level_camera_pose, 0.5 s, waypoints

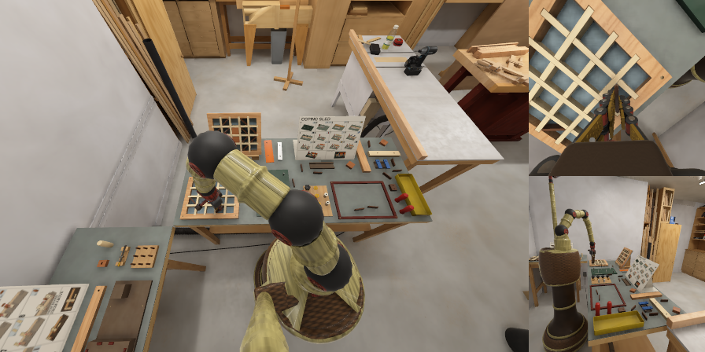R -259 981 349, -1 100 1, 72 2 -69, 7. Base. Camera 1890, 0 87 50, 100 -1 0
R435745337499600501572502431007 B500500500

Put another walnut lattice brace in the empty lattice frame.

R435748337499600501572502431000 B501500500
